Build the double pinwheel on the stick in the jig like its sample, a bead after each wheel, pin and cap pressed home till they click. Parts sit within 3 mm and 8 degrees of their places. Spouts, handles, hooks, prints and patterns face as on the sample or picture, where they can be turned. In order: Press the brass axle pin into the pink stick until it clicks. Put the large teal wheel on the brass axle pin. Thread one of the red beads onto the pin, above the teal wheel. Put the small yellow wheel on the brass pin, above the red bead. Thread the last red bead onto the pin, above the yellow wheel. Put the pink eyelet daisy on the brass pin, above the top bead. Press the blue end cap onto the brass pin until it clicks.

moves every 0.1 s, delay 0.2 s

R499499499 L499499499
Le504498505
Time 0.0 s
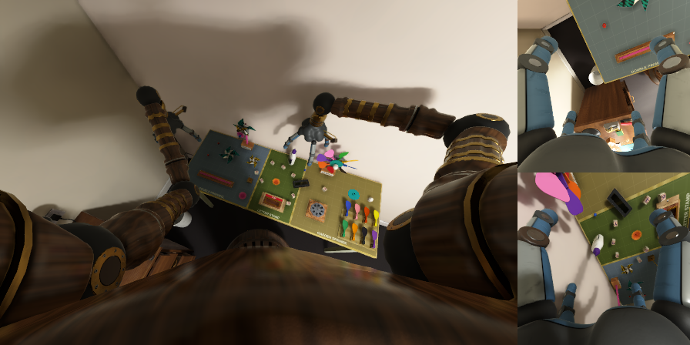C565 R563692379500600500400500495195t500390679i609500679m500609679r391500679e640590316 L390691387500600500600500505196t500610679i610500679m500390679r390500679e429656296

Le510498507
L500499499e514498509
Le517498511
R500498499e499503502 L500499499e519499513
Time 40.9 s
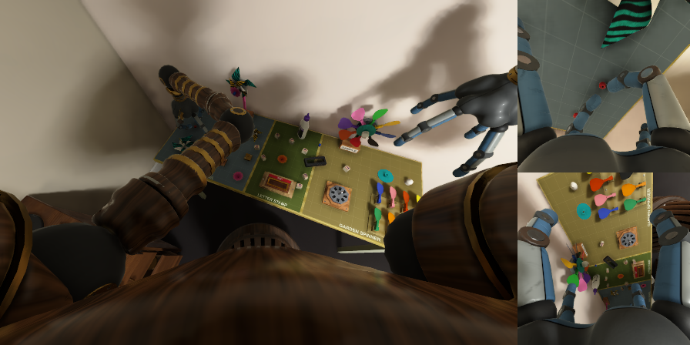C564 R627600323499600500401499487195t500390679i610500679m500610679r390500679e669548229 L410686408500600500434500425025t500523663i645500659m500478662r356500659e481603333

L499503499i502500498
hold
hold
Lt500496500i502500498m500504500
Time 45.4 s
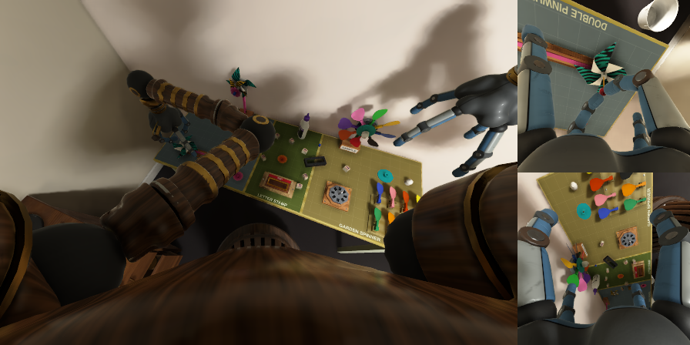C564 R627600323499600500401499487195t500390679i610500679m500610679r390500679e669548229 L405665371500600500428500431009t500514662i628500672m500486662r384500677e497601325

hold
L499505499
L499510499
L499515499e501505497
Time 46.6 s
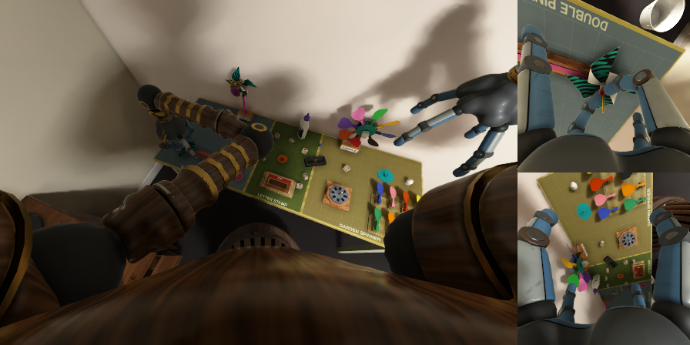C564 R627599323499600500401499487195t500390679i610500679m500610679r390500679e669548229 L405677371500600500428500431009t500514662i628500672m500485662r384500677e496607323

Lt500502500i500500501m500498500
Lt500502500i500500501m500498500
Lt500506500i503500498m500495500r494500497
Li510500493m500495500r484500491
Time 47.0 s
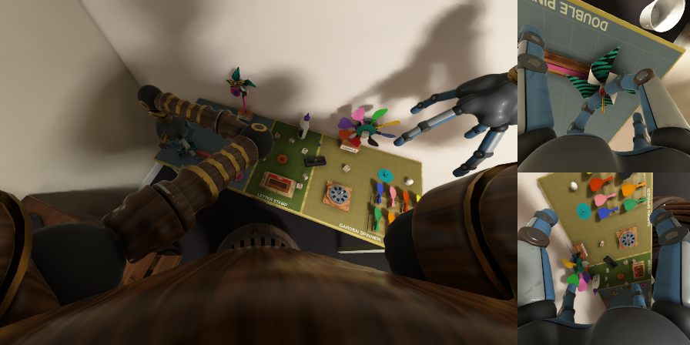C564 R627600323499600500401499487195t500390679i610500679m500610679r390500679e669548229 L405677371500600500428500431014t500517662i628500672m500483662r384500677e496607323

Li511500492r480500488
Li510500492r480500487
Lt500501501i508500493r486500490
Li507500494r491500493
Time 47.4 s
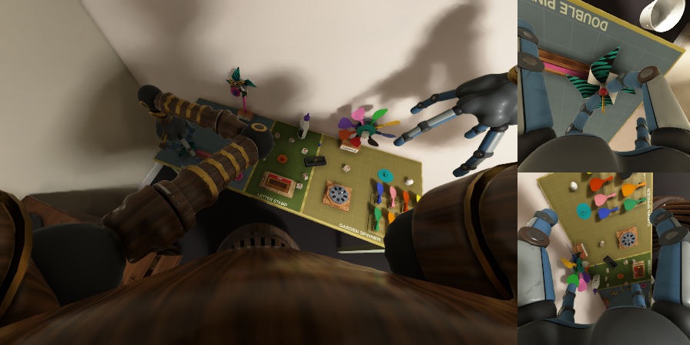C564 R627599323499600500401499487195t500390679i610500679m500610679r390500679e669548229 L405677371500600500428500431024t500522662i637500665m500479662r367500667e496607323

Lr495500496
hold
Lr499500499
hold
hold
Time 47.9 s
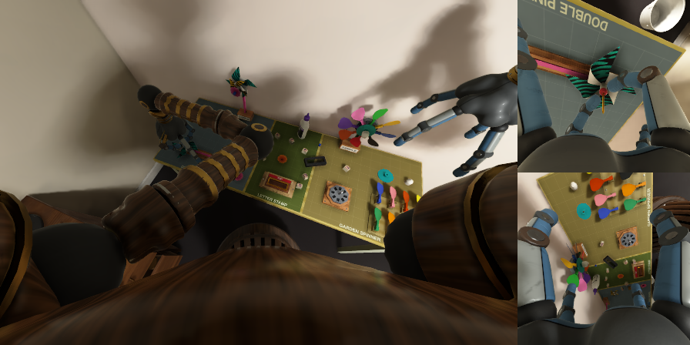C564 R627600323499600500401499487195t500390679i610500679m500610679r390500679e669548229 L405677371500600500428500431025t500522663i646500658m500478662r355500658e496607323

L500493499
L500485499
L499476499e502487505
L499471499e502484506
L499475499e502488505
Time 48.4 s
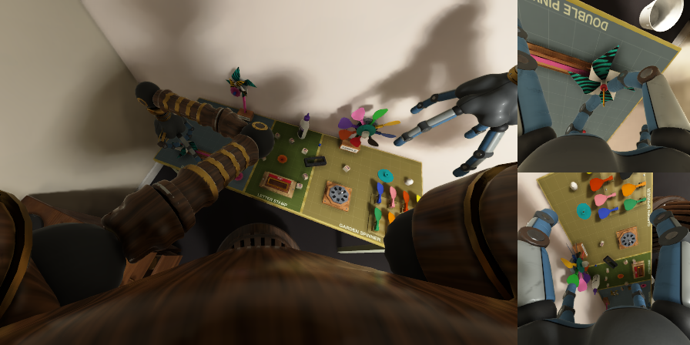C564 R627600323499600500401499487195t500390679i610500679m500610679r390500679e669548229 L405673371500600500427500431025t500522663i646500658m500478662r354500658e497606323

L499483499
L499492499
L499497500
hold
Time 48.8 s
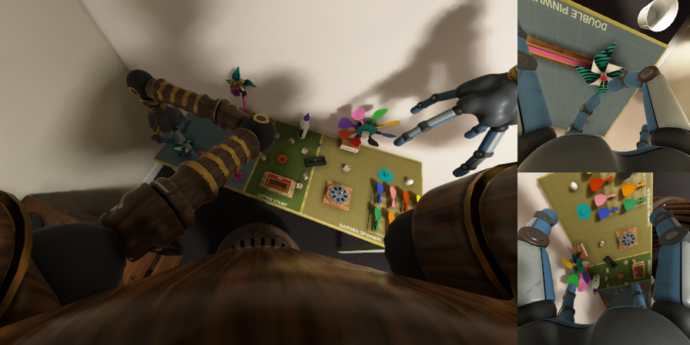C564 R627599323499600500401499487195t500390679i610500679m500610679r390500679e669548229 L405663371500600500428500431025t500522663i646500658m500478662r354500658e498600326

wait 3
Lt500504503i499500501m500496503r501500501
Lt500522513i490500507m500479513r510500507
Lt500548519i478500515m500453519r522500515
Lt500570513i470500517m500432514r530500518
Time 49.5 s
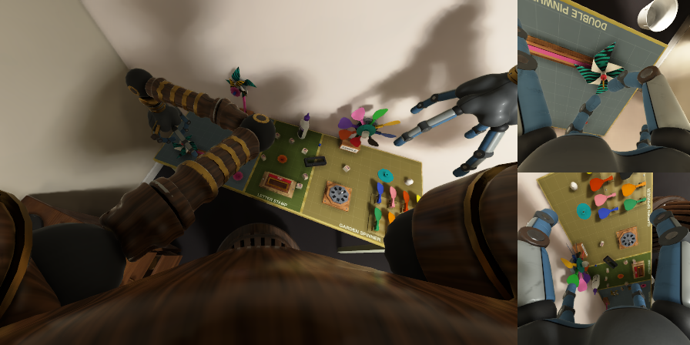C564 R627599323499600500401499487195t500390679i610500679m500610679r390500679e669548229 L405663371500600500428500431026t500523664i646500658m500477663r354500658e497600326

Lt500560502i475500513m500439503r525500513
Lt500537495m500460497
Lt500515496m500480496
Lm500491498
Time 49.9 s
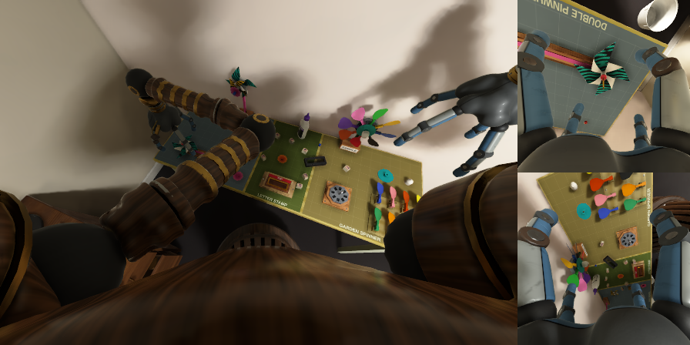C564 R627599323499600500401499487195t500390679i610500679m500610679r390500679e669548229 L405663371500600500428500431178t500601681i614500677m500404682r386500677e498600326

hold
hold
L506499499t500491500i494500500m500505500r507500501
L514499500501501500500t500487500i488500500m500511500r512500501
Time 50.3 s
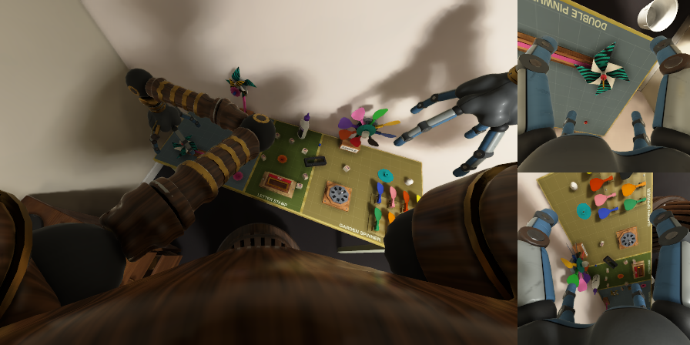C564 R627599323499600500401499487195t500390679i610500679m500610679r390500679e669548229 L405663371500600500428500431196t500610679i610500679m500391679r389500678e498600326

L524500500t500488500i489500500m500511500r512500500
L533500500502501501500t500492500i489500500m500510500r511500500e527498479
L538500501502502501500t500495500i489500500m500511500r510500500e529497476
L539500501502502500500t500496500i489500500m500510500r511500500e528498475
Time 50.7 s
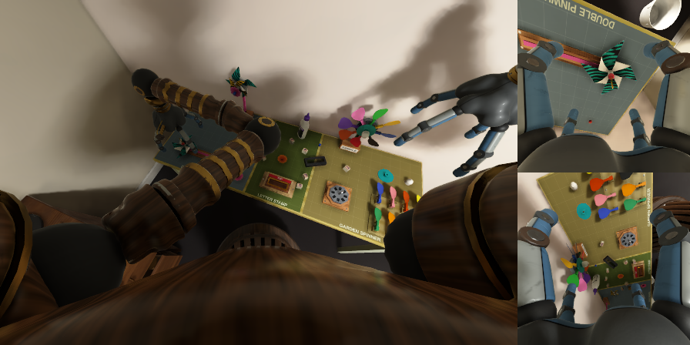C564 R627599323499600500401499487195t500390679i610500679m500610679r390500679e669548229 L411663371500600501427501432177t500597679i599500679m500401679r401500679e502600322

L538501501502502500500t500495500i489500500m500510500r511500500e525500475
L538501502502502500500t500493500i489500500m500511500r511500500e524499475
L539501503502502500500t500492500i489500500m500511500r511500500e522498475
L539502504502502500500t500492500i489500500m500511500r511500500e520498476
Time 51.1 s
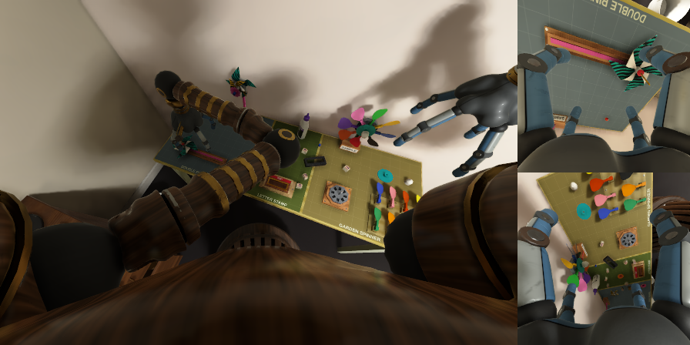C564 R627600323499600500401499487195t500390679i610500679m500610679r390500679e669548229 L431664373498600505425502434155t500589679i584500679m500415679r416500679e517600308

L538502505502502500500t500492500i489500500m500511500r511500500e518498477
L538503506502502500500t500492500i489500500m500511500r511500500e516498478
L538503508502502500500t500491500i488500500m500512500r512500500e514498479
L537504509502502501500t500491500i488500500m500512500r512500500e512500480
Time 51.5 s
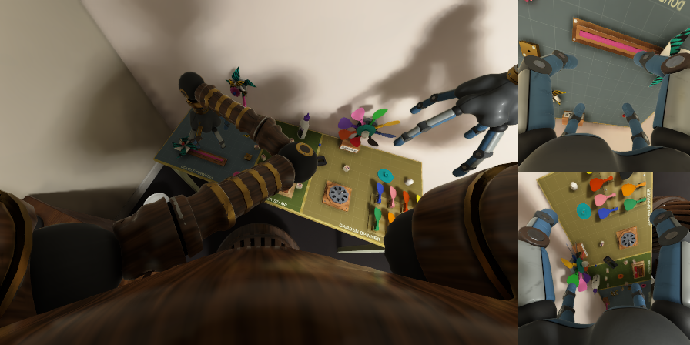C564 R627600323499600500401499487195t500390679i610500679m500610679r390500679e669548230 L448665375498600508423504436131t500579679i570500679m500429679r430500679e526599297

L537504509502502501500t500489500i488500500m500512500r512500500e511499482
L536505510502502500500t500488500i487500500m500513500r513500500e509500484
L536505511502502500500t500488500i487500500m500513500r513500500e507499487
L536505512502502500500t500488500i487500500m500513500r513500500e506500488
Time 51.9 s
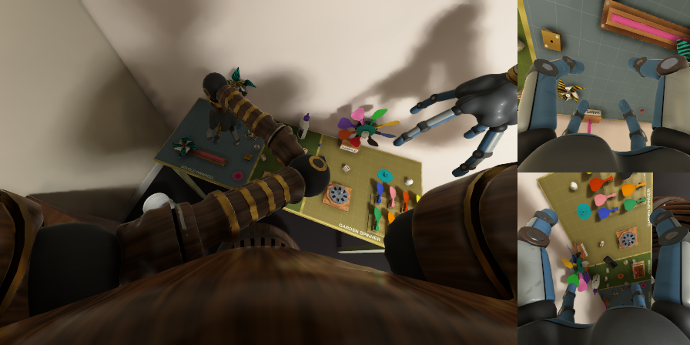C564 R626600323499600500401499487195t500390679i610500679m500610679r390500679e669548230 L463667379497599510421504438107t500568679i558500679m500441679r442500679e530598290

L535505514503503500500t500487500i487500500m500513500r513500500e505500490
L533507517503503500500t500487499i487500499m500514499r513500499e503500494
L528508522503502500500t500487499i486500499m500514499r514500499
L522509524t500488500i487500500m500513500r513500500
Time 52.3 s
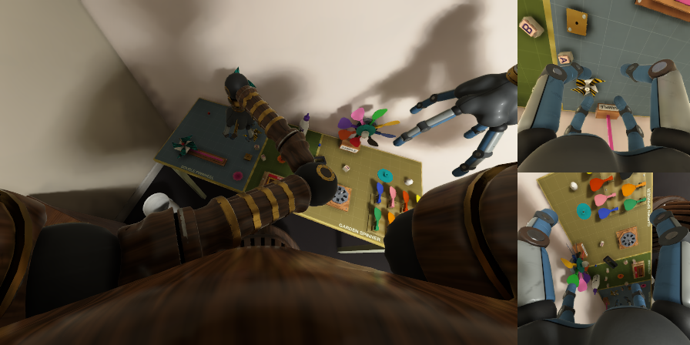C564 R626600323499600500401499487195t500390679i610500679m500610679r390500679e669548230 L480669385496599513419505441075t500552679i542500679m500457680r458500679e533598285

L514508520502501500500t500489500i488500500m500512500r512500500
L507505514t500489501i494500500m500506500r506500500
L503502506501501500500t500488500i495500499m500506499r505500499
Lt500491500i499500499m500502499r501500499
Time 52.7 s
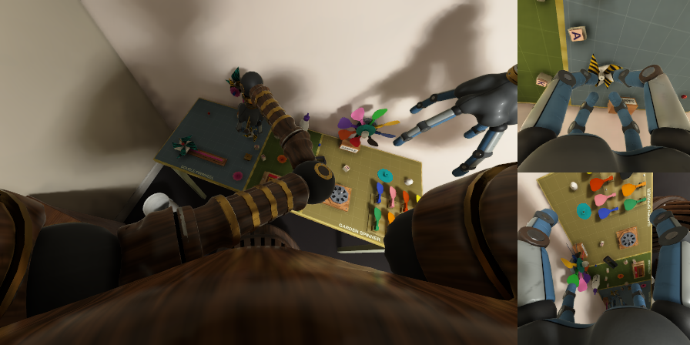C564 R626600323499600500401499487195t500390679i610500679m500610679r390500679e668548230 L490673395496599516418506443043t500536679i526500679m500473680r474500679e531599287

Lt500496497i490500496m500510496r510500496
Lt500498500i498500500m500502500r502500500
Lt500497499i498500499m500502499r502500499
Lt500491497i492500495m500508495r508500495
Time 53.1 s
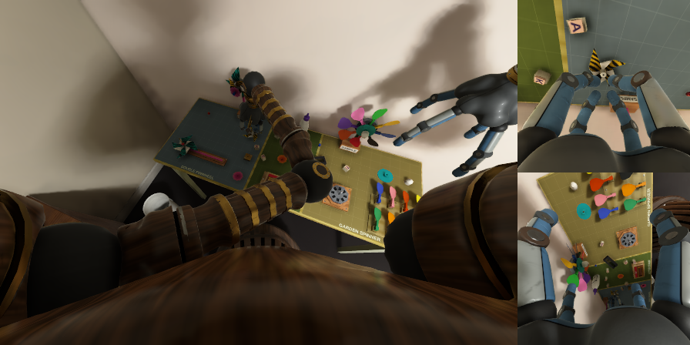C564 R626600323499600500401499487195t500390679i610500679m500610679r390500679e668548230 L491674397495598517417506444025t500524678i521500678m500479678r479500678e531600288

Lt500499500i502500501m500498501r498500501
L498504497498503499500t500501500i499500500m500501500r501500500
L497510495496505499500t500497499i494500498m500506498r506500498
L497517496496505499500t500501501i502500501m500498501r498500501e494503509
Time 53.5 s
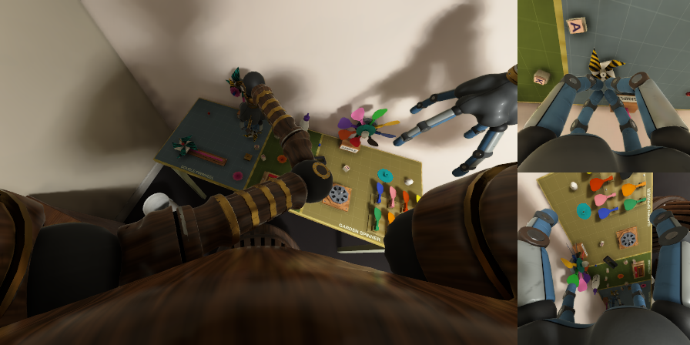C564 R626600323499600500401499487195t500390679i610500679m500610679r390500679e669548230 L491674397496598517417506444013t500518676i515500675m500485675r485500675e531600288

L498520497496505499500t500498499i498500499m500502499r502500499
L498515498t500503503i507500504m500493504r493500504
L498509500t500502502i506500503
L499504500
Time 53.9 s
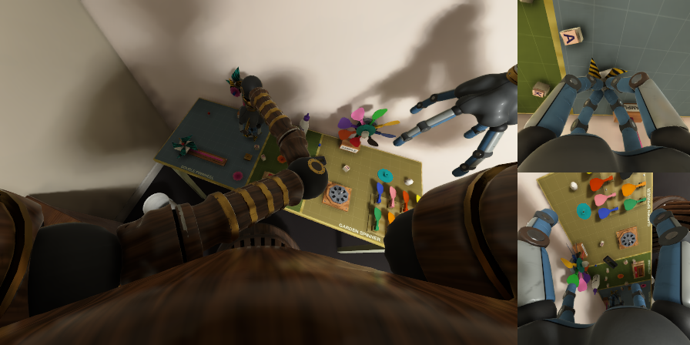C564 R626600323499600500401499487195t500390679i610500679m500610679r390500679e669548229 L490682395498599510413503451014t500519677i515500676m500485676r485500676e528602291

hold
Lr499500500
Lt500495500i496500501m500505500r505500500
hold
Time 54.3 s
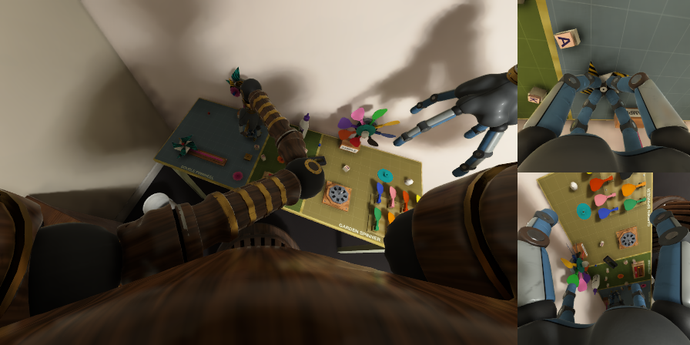C564 R626600323499600500401499487195t500390679i610500679m500610679r390500679e669548230 L490684396498599510413504451021t500521679i520500678m500480679r480500679e527603291

Lt500495500i495500500m500506500r506500500
Lt500494499i494500499m500507499r507500499
Lt500494499i493500499m500507499r507500499
Lt500493499i493500499m501508499r502500499
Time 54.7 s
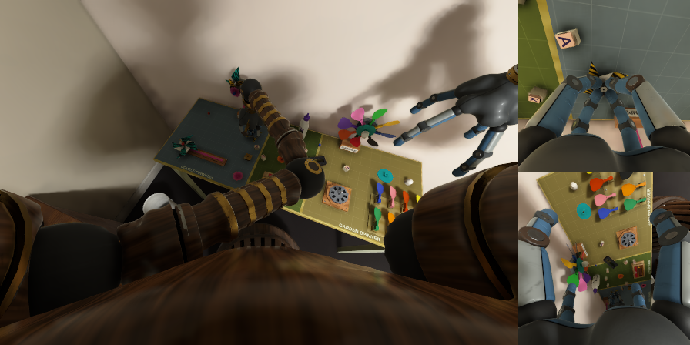C564 R626600323499600500401499487195t500390679i610500679m500610679r390500679e669548230 L490684396498599510413504451013t500517680i517500680m500484680r484500680e527603291

Lt500498499i492500498m500503498
Li491500498
Lt500494497i493500496m501508496r506500497
Lt500491496i490501494m502513495r512500495
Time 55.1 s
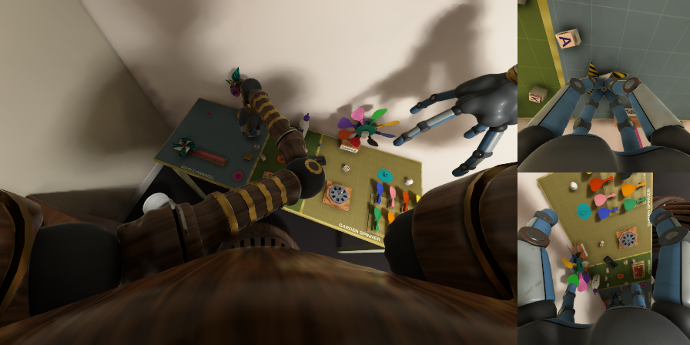C564 R626600323499600500401499487195t500390679i610500679m500610679r390500679e669548230 L490683396498599510413504451010t500515681i515500681m499485681r485500680e527603292

Lt500488494i486501491m502517492r516500492
Li485501491m502517491r516500491
Li486501492
Lr515499491
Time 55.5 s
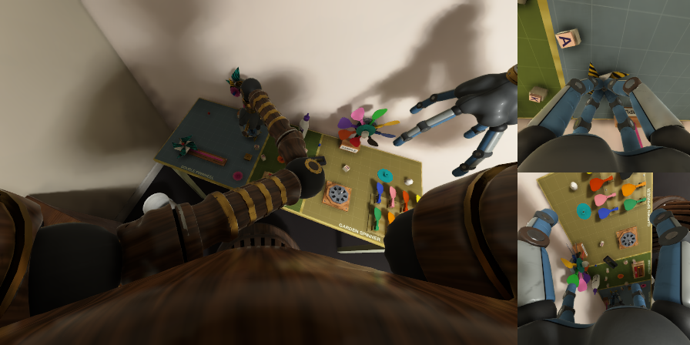C564 R626600323499600500401499487195t500390679i610500679m500610679r390500679e669548230 L490683396498599510413504451007t500514680i513500680m499487681r486500680e527603292

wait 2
L499496498t500487493i485501491m502519489r518499490
L498490496i484501491
L498481491
L498472484t500490495i488501494m501515492r513499493e511488490
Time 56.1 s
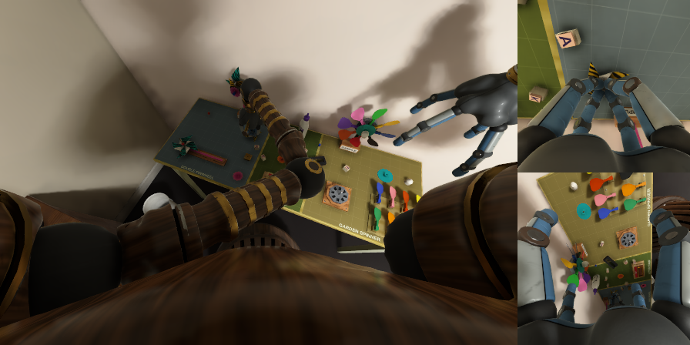C564 R626600323499600500401499487195t500390679i610500679m500610679r390500679e669548230 L490683396498599510413504451007t500514680i513500680m499487681r486500680e528602291

L497463477i487501493r514499492e514484486
L495458474t500488494i486501492m501517490r516499491e514483485
L487458475t499487493i484500491m501519489r517499490e511484489
L476462480499499500500i483500490r518499489e505486499
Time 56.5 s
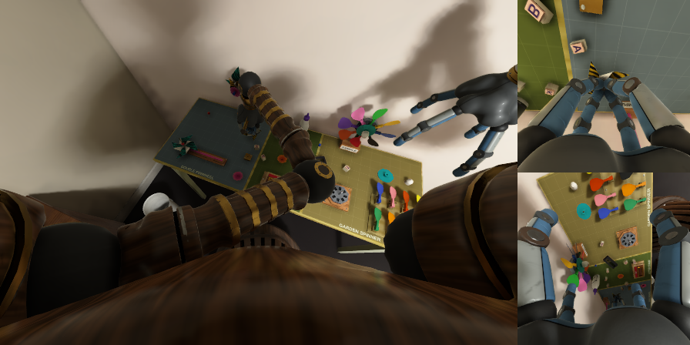C564 R626600323499600500401499487195t500390679i610500679m500610679r390500679e668548229 L489669388498599511413504451007t500514680i513500680m499487681r486500680e534596284

L461476491499497500500e496492514
L450490501499495500500e488497527
L446497505499494500500e483501532
L446498506500495500500t499490495i488500494m501515492r513499493e481501532
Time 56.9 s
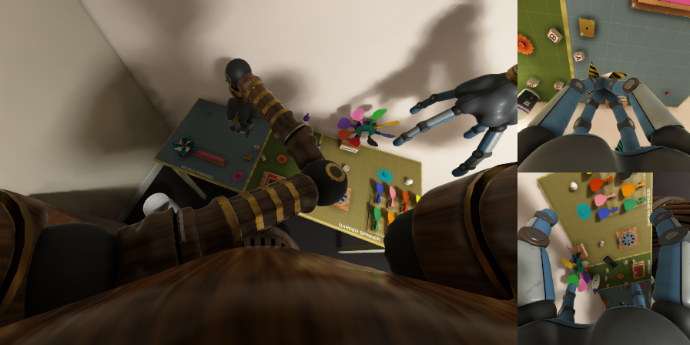C564 R626600323499600500401499487195t500390679i610500679m500610679r390500679e668548230 L479656382498599511414504449007t500513680i513500680m499487681r486500680e535592286

L446498504500495500500t499490495e480501531
L446497500500494500500i488500493e479501530
L447497496500495501500e479503527
L447496493500495501500e479501526
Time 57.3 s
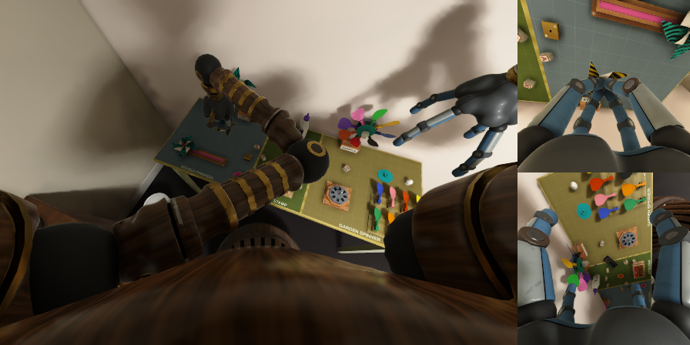C564 R626600323499600500401499487195t500390679i610500679m500610679r390500679e669548229 L456655384498599510419504442007t500513680i513500680m499487681r486500680e526592300

L448495489500495500500e479502524
L448494485500495500500e478502523
L449494483500495501500e478501522
L451494481501495501500e477500521
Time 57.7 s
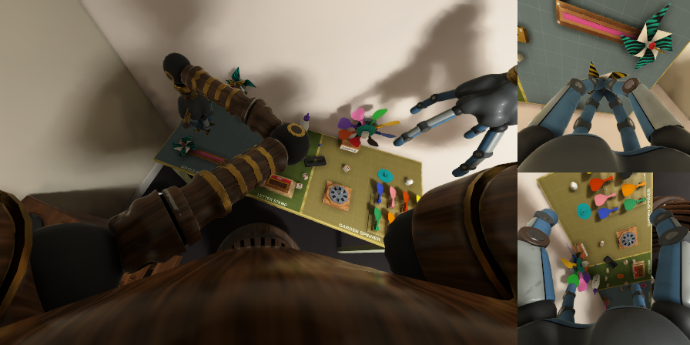C564 R627600323499600500401499487195t500390679i610500679m500610679r390500679e669548229 L432653381497599510424504436007t500513680i513500680m499487681r486500680e517593312

L455498482501494500500
L461504484500494500500
L477511490
L491513495500498501500
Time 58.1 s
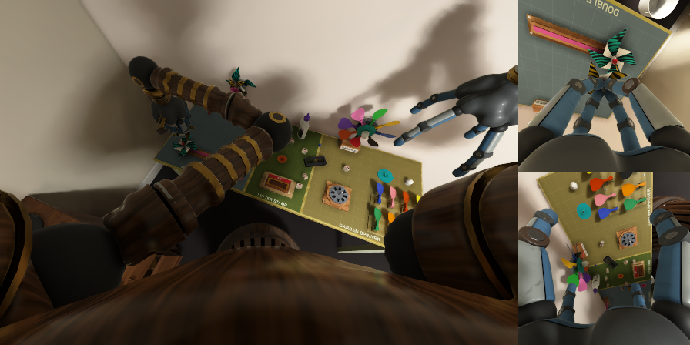C564 R627600323499600500401499487195t500390679i610500679m500610679r390500679e669548229 L411652373496599510429505430007t500513680i513500680m499487681r486500680e506593322

L498508498
hold
L500500499
hold
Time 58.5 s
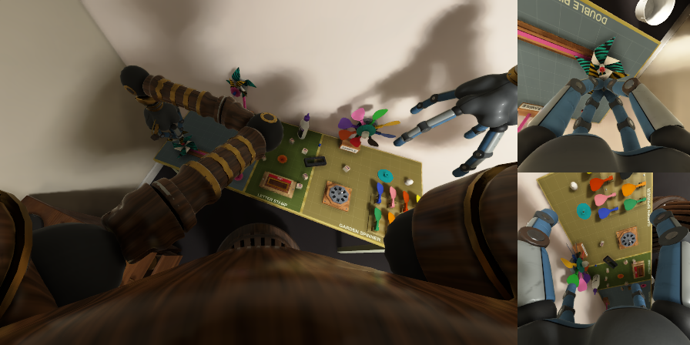C564 R627600323499600500401499487195t500390679i610500679m500610679r390500679e669548229 L405656371495599510432504427007t500513680i513500680m499487681r486500680e503597323

hold
Lt499490494r514498492
L499500499
L499503499498500498500
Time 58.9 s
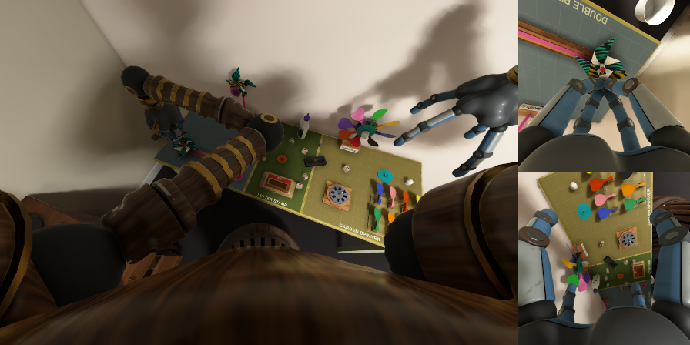C564 R627600323499600500401499487195t500390679i610500679m500610679r390500679e669548229 L405656371495599510432504427007t500513680i513500680m499487681r486500680e503597323

L498506499497500496500
L498506500e496496505
L499504499
L500503499
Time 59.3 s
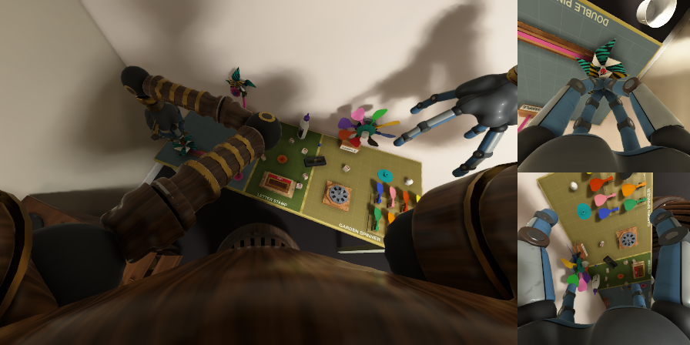C564 R627600323499600500401499487195t500390679i610500679m500610679r390500679e669548229 L404658371498600507432504427007t500513680i513500680m499487681r486500680e500596325

L500504499t499489494i487500493m500517491r515498491
Lt499488494i486500492m500518490r517498490
L499503500t499488493i485500491m500519489
Lt499490495i489500494m501515492r514499492
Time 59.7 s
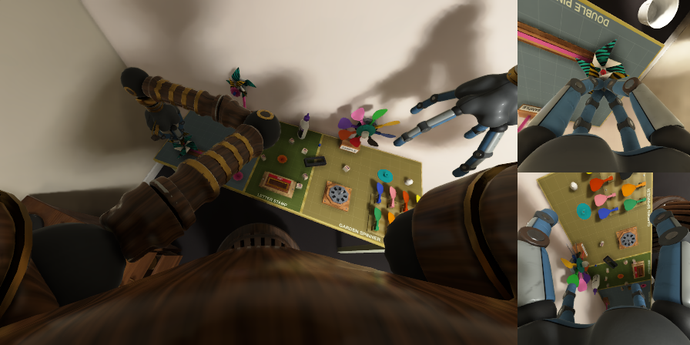C564 R627600323499600500401499487195t500390679i610500679m500610679r390500679e669548229 L405659371499600507432504427007t500513680i513500680m499487681r486500680e500596325

Lt499490495
Lt499490495
Lt499490495
L499501499
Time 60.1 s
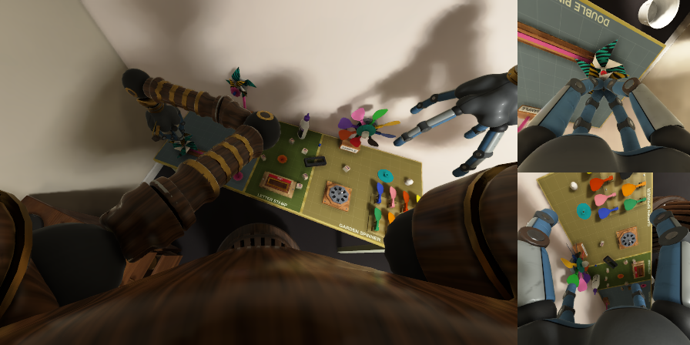C564 R627600323499600500401499487195t500390679i610500679m500610679r390500679e669548229 L405660371499600507432504427007t500513680i513500680m499487681r486500680e501596325

L499506499
L499512499
L499517499
L499519499
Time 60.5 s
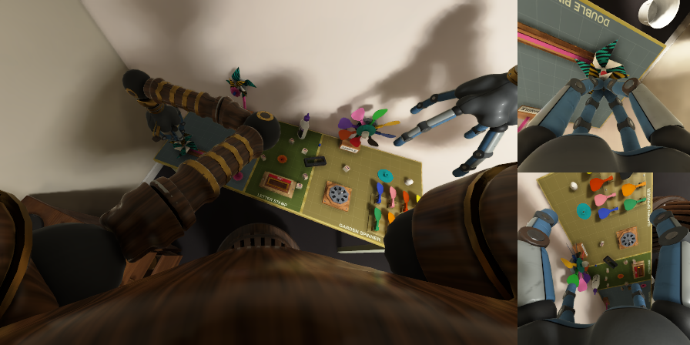C564 R627600323499600500401499487195t500390679i610500679m500610679r390500679e669548229 L405662371499600507432504427007t500513680i513500680m499487681r486500680e500598324

L499515499
L499509499t499493496i492500496m500512494r511499494
L499504499t500497499i497500499m500504498r504500498
Lt500501500i501500500m500499500r499500500
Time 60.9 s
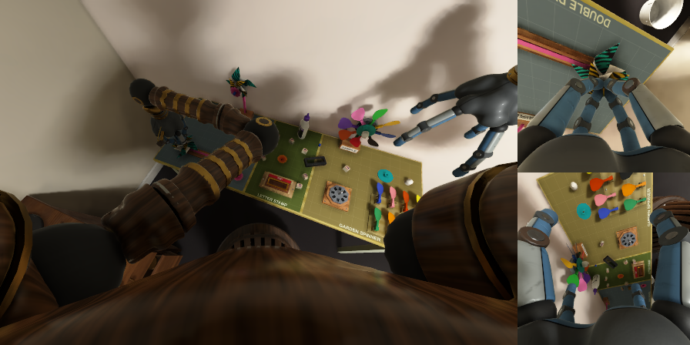C564 R627600323499600500401499487195t500390679i610500679m500610679r390500679e669548229 L405669371499600507432504427007t500513680i513500680m499487681r486500680e500602323

L499501499t500501500i501500500m500499500r499500500
Lt500502500i502500500m500498500r498500500
Lt500503500i503500500m500497500r498500500
Lt500506499i507500499m500493499r495500499
